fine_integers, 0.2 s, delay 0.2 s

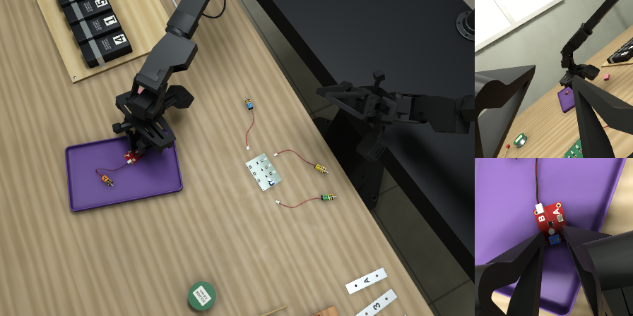R 635 -149 801, 37 10 -92, 17 -98 -4, 20. L 296 16 984, 82 -52 22, -20 -63 -76, 40. Camera 652 231 1661, -21 -27 -94, -85 53 4
63513,-14912,80115,-29991,-2507,-5866,2031,29644,1629,98440,-13601,12096,-22501,3994

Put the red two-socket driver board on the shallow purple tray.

62581,-15204,86672,-30013,-2488,-5831,3988,29637,1629,98436,-13618,12115,-22498,3994
